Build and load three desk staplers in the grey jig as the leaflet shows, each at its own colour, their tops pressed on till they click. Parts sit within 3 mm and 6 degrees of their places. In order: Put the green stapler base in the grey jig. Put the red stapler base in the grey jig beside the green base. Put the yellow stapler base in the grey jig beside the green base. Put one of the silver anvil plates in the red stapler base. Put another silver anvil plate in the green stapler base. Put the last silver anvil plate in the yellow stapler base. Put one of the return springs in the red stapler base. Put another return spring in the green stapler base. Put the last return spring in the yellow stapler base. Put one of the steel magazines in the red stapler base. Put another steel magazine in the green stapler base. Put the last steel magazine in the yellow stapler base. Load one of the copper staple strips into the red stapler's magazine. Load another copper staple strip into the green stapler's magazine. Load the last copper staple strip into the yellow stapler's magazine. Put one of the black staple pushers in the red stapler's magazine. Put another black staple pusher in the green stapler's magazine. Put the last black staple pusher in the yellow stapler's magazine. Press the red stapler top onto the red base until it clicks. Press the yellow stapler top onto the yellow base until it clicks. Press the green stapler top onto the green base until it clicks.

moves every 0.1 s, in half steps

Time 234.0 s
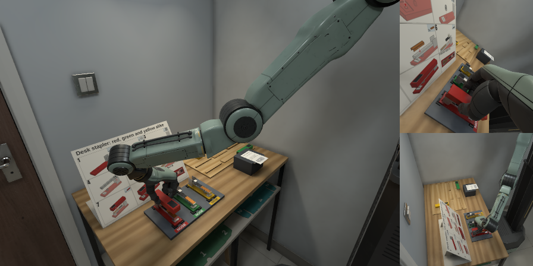C524 R465632397501600501569498572025t519533648i531577650m508578650r487552567e528549378

R502516499
R500516500
R500514500
R502512499
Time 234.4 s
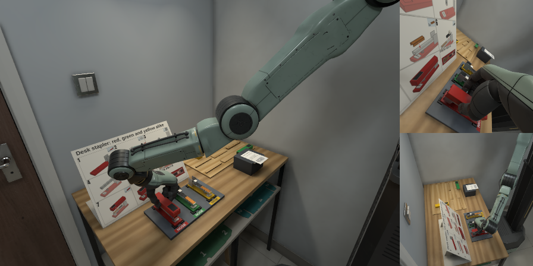C524 R465635397502600502570498572025t519533648i531577650m508578650r487552567e526547378

R502510499
R500506500
hold
R500500500
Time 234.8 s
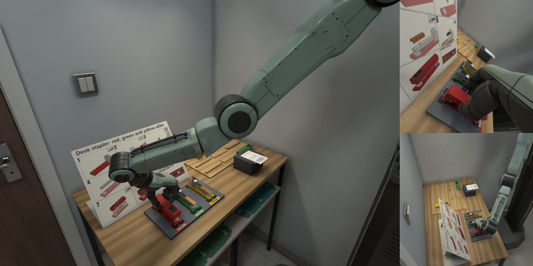C524 R466637397502600502570498572025t519533648i531578650m508578650r487552567e525546378

hold
hold
R500504500
R500508500502500499500
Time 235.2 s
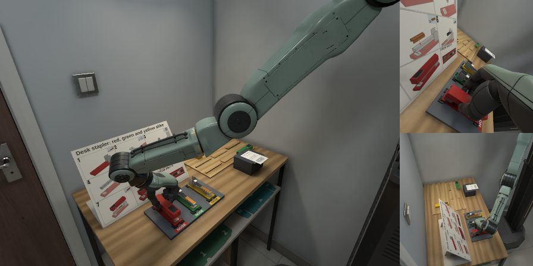C524 R465637397502600502570498572025t519533648i531578650m508578650r487552567e525546378

R501512502
R503516501
R503518501
R503522501
